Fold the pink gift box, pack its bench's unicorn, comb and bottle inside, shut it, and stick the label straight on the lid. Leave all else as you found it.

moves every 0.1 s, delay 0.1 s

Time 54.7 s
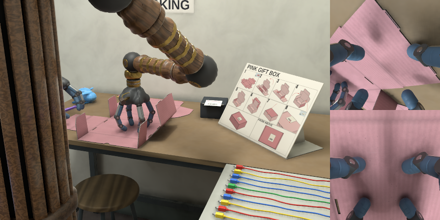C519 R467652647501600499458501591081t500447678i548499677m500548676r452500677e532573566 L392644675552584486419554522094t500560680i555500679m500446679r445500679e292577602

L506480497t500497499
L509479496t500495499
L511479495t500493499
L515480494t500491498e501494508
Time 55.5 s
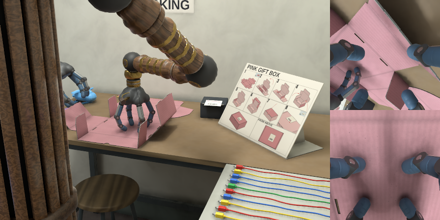C519 R467652647501600499458501591081t500447678i548499677m500548676r452499677e532573566 L400627672551585487418553521091t500556679i555500679m500446679r445500679e291572607

L524523491t500494500
L522534493500500499500t500505503
L518536495500500500500t500518509e514513499
L511533498501500502500t500531514
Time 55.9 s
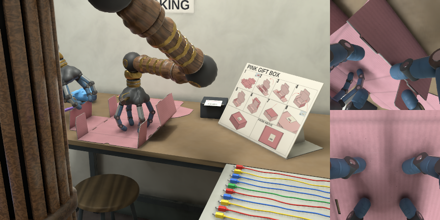C519 R467652647501600499458501591081t500448678i548500677m500549677r451500677e532573566 L409633668550585487417552522055t500520663i555500679m500446679r445500679e296575608

L505531501501500503500t500540519
L503520500500500502500t500533508r499505501
L502507498t500520503r499505501
L503497497501500501500
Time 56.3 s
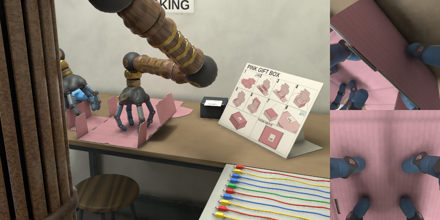C519 R467652647501600499458501591081t500447678i548499677m500548676r451499677e532573566 L411643668546588487415548522099t500564681i555500679m500446679r445499679e300577609

L504491497502500502500t500495499r500501500
L506485497501500504500t500486498r501499500
L510479497501500505500t500483497
L514476495501500505500t500485497
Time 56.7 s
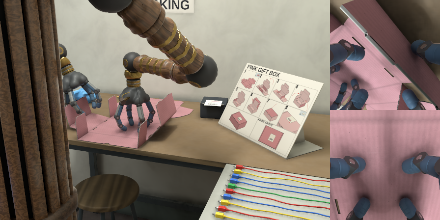C519 R467652647501600499458501591081t500447678i548499677m500548677r451499677e532573566 L412638667543590489413544523098t500563680i555500679m500446679r445500679e300575611

L517476493502500506500t500488498
L517479493502500505500t500490498
L515483494501500503500
L509490496t500492498
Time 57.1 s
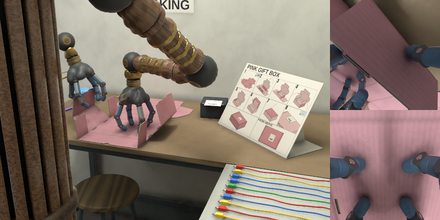C519 R467652647501600499458501591081t500447678i548499677m500548677r451499677e532573566 L418629666536593491410537524090t500556679i555500679m500446679r445499679e303570619

L502497499i501500500m500499500r499502500
L492500503498500497500t500496499i502500500m500497500r498502500e492500495
L482501507497500492500t500497499r497502500e483505484
L468499512496499489500t500498499r497502499e475509474
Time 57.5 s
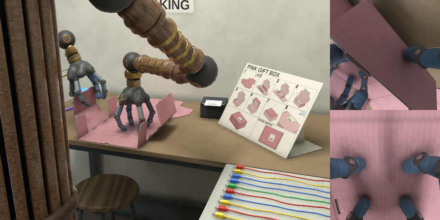C519 R467652647500600499458501591081t500447678i548499677m500548677r451500677e532573566 L417627666538592490411539524089t500552678i556500679m500444679r444500679e303569620

L457496515496500487500t500500499r499500500e472509469
L454492516497500488500t500502500e475505472
L458490515497500490500t500505501r501499500e481502479
L472492510498500494500e489500489
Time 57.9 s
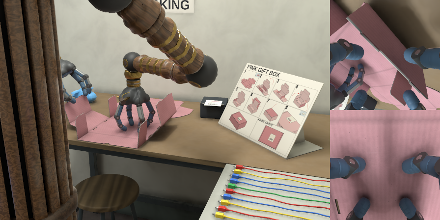C519 R467652647501600499458501591081t500447678i548499677m500548677r451499677e532573566 L399625672554583486420556521090t500553677i556500679m500443679r443501679e292572607

L489497504499500498500t500503501
L500500500
hold
L501499499t500499500i498500500m500502500r501500500
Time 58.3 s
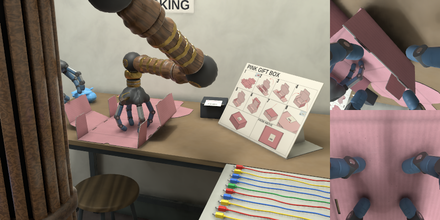C519 R467652647501600499458501591081t500447678i548499677m500548677r451500677e532573566 L394623674557581485422559521094t500556679i556500679m500443679r443500679e289572604

R500505499t500494501i510501502m500510502r490500502 L500494489500502500500t500498500i497500499m500504499r503500500
R500497499t500482502i522501503m500522503r478500503e502497501 L498486475500504499500t500500501i499500500m500501500r501500500
R500494498t500472501i533501502m500533502r468501502 L497482466499505498500t500498499i496500499m500504499r503500499
Rt500475499i529500500m500529500r471501500 L498482462498505497500t500499500i500500501m499500500r501500500
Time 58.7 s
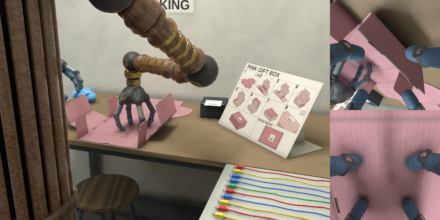C519 R467651647500600499458501591106t500435680i562500680m500562679r438499680e532573566 L394620667557580483423560523091t500556679i555500679m500445679r445500679e286572601

R500497498t500485499m500517499 L502486461498505495500e492506482
L505492460497505494500i502500500m500499500
Rm500503500 L508498461496504493500
L511501461496504492500
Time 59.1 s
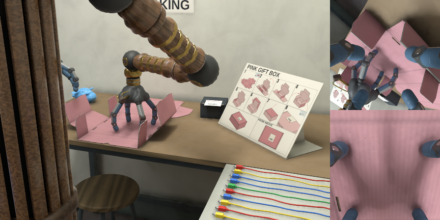C519 R467650647500600500458500591148t500415679i584500679m500584679r416500679e533573566 L395615651562575477430566526089t500554679i555500679m500446679r446500679e282575592

L512503461496504492500
L511503461496503492500
L511503461496503492500e503514475
L512503462495504492500
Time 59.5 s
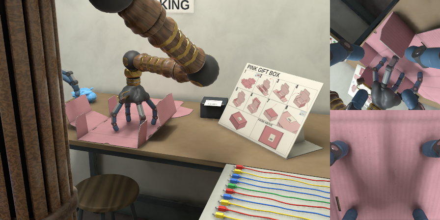C519 R467650647500600500458500591149t500415679i585500679m500585679r415500679e533573566 L400615634570565470440576526089t500554679i555500679m500446679r446500679e284584579

L512503462496504492500e503510478
L512504462496503492500e493499483
L512506463496503492500e485488494
L513509464496503493500e483484502
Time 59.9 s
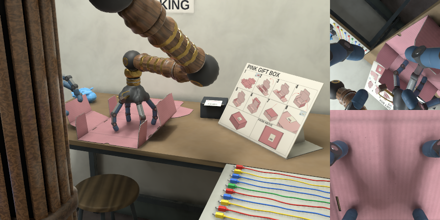C519 R467650647500600500458500591149t500415679i585500679m500585679r415500679e533572566 L406617617576554463451584524089t500554679i555500679m500446679r446500679e283587568

R500504499 L517516471497503494500e488485511
R501508499 L521523479498502496500e495488520
R501512499 L522529488e505497520
R501514498 L522532494e514509513
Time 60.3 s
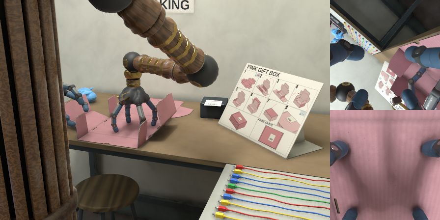C519 R467652647500600500458500591149t500415679i585500678m501584679r416500678e532573566 L414624606578547459459588522089t500554679i555500679m500446679r446500679e277581571

R501516498 L519524505e517513512
L513510517e515509515
Rr499500501 L510495522e511503518
R500516498i499501502m499501501 L509485521e508499518
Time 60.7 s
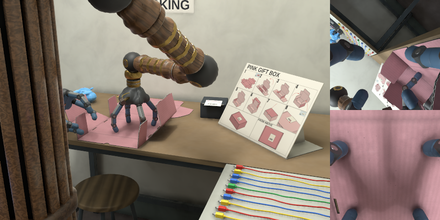C519 R467652647500600501458499591149t500415679i586499678m501584678r416500678e532573566 L421632610578547459459588522089t500554679i555500679m500446679r446500679e283584577

Rr499501502 L509479520t500501500e506497519
Ri498502502m499502501 L509477522e507496520
Rm499502501 L509480524e509497520
L510484525t500502500e514503516
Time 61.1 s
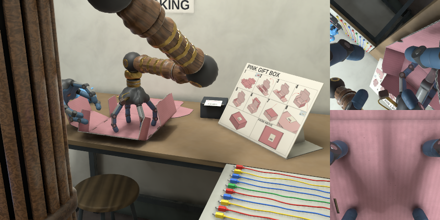C519 R467652647500600501458499591149t500415679i585499678m500584679r416499678e532573566 L424623619578547459458588521089t500554679i555500679m500446679r446500679e286583585

Ri498502502m498503501 L510488526e516505514
Rt500501500 L510491525
L510494525
Ri498502502r499502502 L510497526
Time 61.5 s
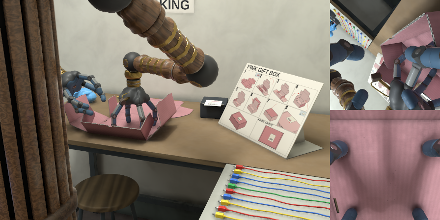C519 R467652647500600501458499591149t500415679i585499678m500584679r416499678e532573566 L428619629578547459458588521089t500554678i555500679m500446679r446500679e292584592

Rm498504500 L510501526t500503501
L511504526
L511508525e515499517
Ri498503502m499503499r498502501 L509510523e514499516
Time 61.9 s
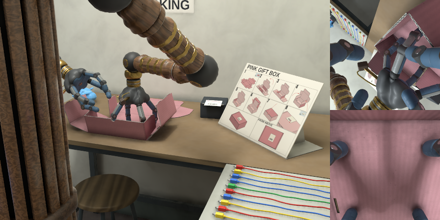C519 R467652647500600501458499591150t500415679i585499679m500585679r416499679e532573566 L432619640578547459458588521090t500555679i555500679m500446679r446500679e298583600

Ri497503502 L506508515e510500509
L503504506e505501503
Rm501498500r497503502 Lt500503500e501501500
hold
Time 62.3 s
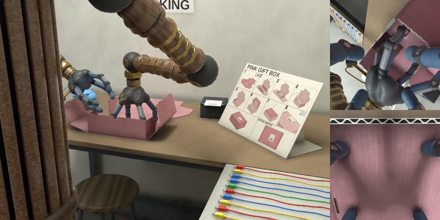C519 R467652647500600500458500591152t500416679i586499679m499588679r416499679e532573566 L434622646578547459458588522090t500555679i555500679m500446679r446500679e303582605

hold
Ri497503502
L501500500t500500501i499500500m500501500r501500500
Rr497503501 L501483503498499500500t500493500i493500500m500507500r507500500
L501462507496497500500t500488500i489500500m500511500r512500500e495487510
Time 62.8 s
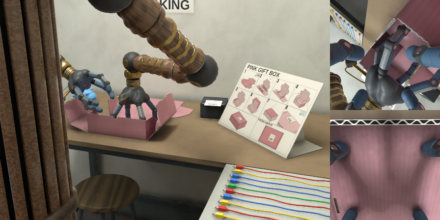C519 R467652647500600500458500591150t500416679i585500679m500586679r416500679e532573566 L434621646578547459458588522090t500555679i555500679m500446679r446500679e302582605

Ri497504502 L504464519489491503500t500487499i488500500m500511500r511500500e498485515
L507480533480485506500t500487500i488500500m500511500r512500500e507489518
L510494541474481507500t500488500i488500500m500511500r512500500e512493518
L510499543473480507500t500489500i488500500m500511500r512500500e512493516
